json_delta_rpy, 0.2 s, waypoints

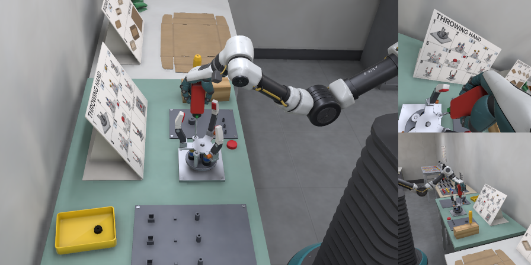R 633 -316 256, 2 -2 -100, 77 -64 2, 34, tips 1 21 122, 22 67 125, 7 74 125, -14 75 121, -28 68 109. Base. Camera 917 653 1013, -22 -72 -66, -97 25 6

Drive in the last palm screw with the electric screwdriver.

{"arm": {"position": {"x": -2.4, "y": -1.1, "z": -0.8}, "rotation": {"roll": 0.2, "pitch": 0.8, "yaw": -1.1}, "grip": 0.20, "thumb": {"thumb_x": 26.8, "thumb_y": 42.6, "thumb_z": -16.6}, "index": {"index_x": -1.9, "index_y": -15.7, "index_z": -5.1}, "middle": {"middle_x": -2.2, "middle_y": -16.3, "middle_z": -5.0}, "ring": {"ring_x": 1.3, "ring_y": -7.9, "ring_z": -1.7}, "little": {"little_x": 0.1, "little_y": -0.1, "little_z": 0.0}}}
